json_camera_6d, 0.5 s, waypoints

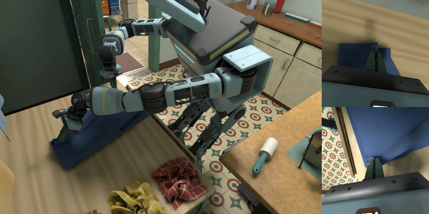R -263 -110 1185, 3 79 61, -72 44 -53, 3. L -439 136 924, -56 78 27, -53 -59 60, 5. Base. Camera 974, 4 -74 -68
{"right": {"position": [-0.263, -0.110, 1.185], "rotation": [0.688, 0.427, -0.586, -0.725, 0.442, -0.529], "gripper": 0.003}, "left": {"position": [-0.439, 0.136, 0.924], "rotation": [-0.630, -0.199, -0.751, -0.534, -0.591, 0.604], "gripper": 0.005}, "base": [0.000, 0.000, 0.000]}

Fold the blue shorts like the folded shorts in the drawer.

{"right": {"position": [-0.273, -0.105, 1.208], "rotation": [0.690, 0.444, -0.572, -0.724, 0.441, -0.531], "gripper": 0.000}, "left": {"position": [-0.445, 0.139, 0.936], "rotation": [-0.617, -0.203, -0.760, -0.545, -0.586, 0.599], "gripper": 0.000}, "base": [0.000, 0.000, 0.000]}
